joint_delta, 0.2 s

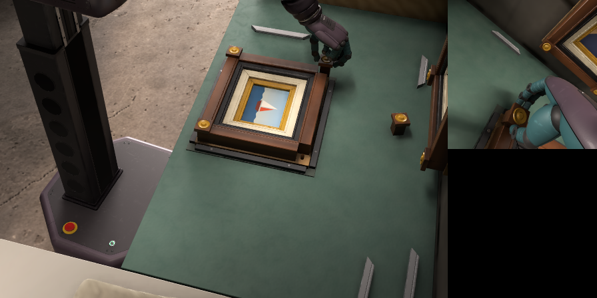R joints 8 64 31 97 53 -27 -66, 599 153 84, -1 1 -100, 99 12 -1, 31, tips 15 23 124, 24 68 125, 7 69 125, -10 42 56, -22 42 51. Torso joints 851. Base. Camera 787 -996 1043, -25 61 -75, 93 38 0

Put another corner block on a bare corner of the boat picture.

R493499485492536517478485t502521495i499488497m499490496r500500500l500500500 B500500500
